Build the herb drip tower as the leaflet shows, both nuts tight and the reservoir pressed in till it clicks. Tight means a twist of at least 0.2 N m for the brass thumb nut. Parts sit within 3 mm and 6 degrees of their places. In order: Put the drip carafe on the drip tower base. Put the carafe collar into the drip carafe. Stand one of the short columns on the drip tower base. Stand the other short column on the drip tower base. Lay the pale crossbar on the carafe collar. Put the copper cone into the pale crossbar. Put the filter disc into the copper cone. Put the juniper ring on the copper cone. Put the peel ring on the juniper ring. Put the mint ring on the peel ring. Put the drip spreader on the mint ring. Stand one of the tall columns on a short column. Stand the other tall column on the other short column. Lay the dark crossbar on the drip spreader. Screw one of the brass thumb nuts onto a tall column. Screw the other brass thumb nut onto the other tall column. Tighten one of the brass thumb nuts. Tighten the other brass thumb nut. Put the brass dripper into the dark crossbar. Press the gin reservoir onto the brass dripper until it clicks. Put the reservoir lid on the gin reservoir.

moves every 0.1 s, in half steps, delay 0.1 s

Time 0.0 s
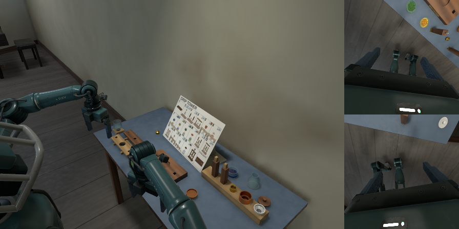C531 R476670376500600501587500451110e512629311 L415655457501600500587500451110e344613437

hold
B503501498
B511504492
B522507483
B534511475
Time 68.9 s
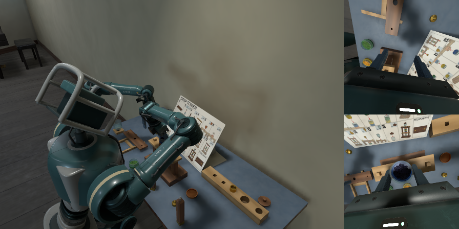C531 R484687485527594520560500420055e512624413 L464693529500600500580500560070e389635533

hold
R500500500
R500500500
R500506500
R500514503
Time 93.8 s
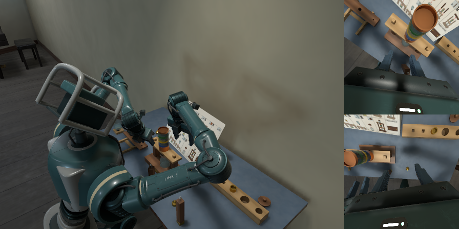C531 R510661445511598515579500439069e529624368 L468680464520587544591501458044e433610503

L514542436501480499500
L509538459500486497500
L504524483499492499500
hold
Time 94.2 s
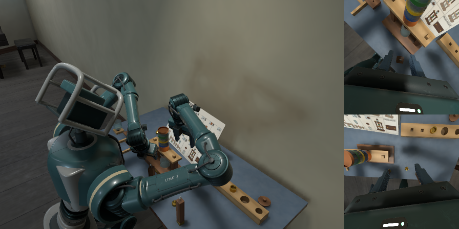C531 R510661445511598514579500439069e529624368 L471689452515587548595500470044e443612491

L500500500500500500500
hold
L500502500
L500516500
L500536500500498500500
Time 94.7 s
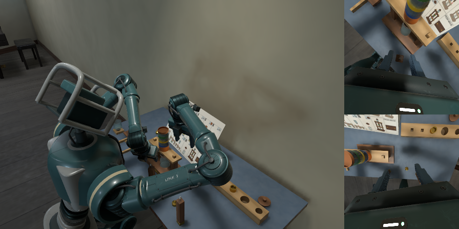C531 R510661445511598514579500439069e529624368 L471689452514587548596500471044e443612491

L500554500
L500562500500498500500
L500566500
L500566500
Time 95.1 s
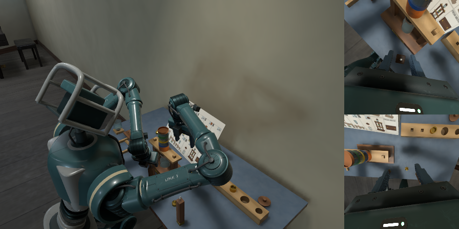C531 R510661445511598514579500439069e529624368 L471701452514587548596500472044e449619489

L500556500
L500542500
L500522500
hold
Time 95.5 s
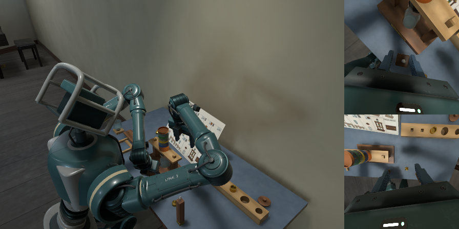C531 R510661445511598514579500439069e529624368 L471711452514586548596500472044e452623488

hold
L500500500500500500460
L500500500500500500460
L500500500500500500461
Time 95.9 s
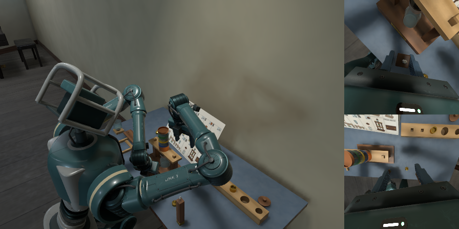C531 R510661445511598514579500439069e529624368 L471712452514587548596500472030e452624487

hold
hold
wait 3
R513510491501516499475 L497476503500504500500
R526522481503534497500 L493452507500508500500
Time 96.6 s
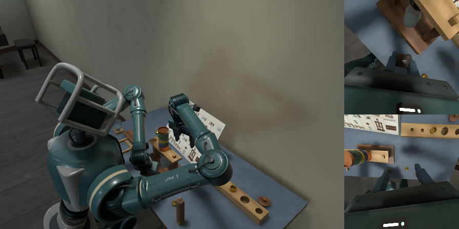C531 R510661445511598514579500439068e529624368 L471711452514587548596500472025e452623488

R534530469506550495500 L481428520500516500500
R533534462506560492500 L464416535500520500500
R526534455506564489500 L455414549500524500500
R518532451505564487500 L455422560500524500500e394454574
